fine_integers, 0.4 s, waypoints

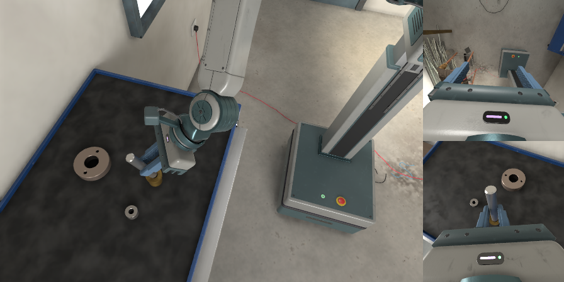R 600 -693 90, 34 -60 -72, -86 -51 2, 18. L 451 377 237, 0 0 -100, 0 -100 0, 110. Camera 817 -507 635, -50 -11 -86, -27 96 4
59965,-69317,9042,22665,-12887,8928,1816,45068,37728,23750,-31401,3,8,11000

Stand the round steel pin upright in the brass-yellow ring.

59453,-68467,8917,21095,-11992,10834,0,45057,37766,23740,-31410,7,-15,11000
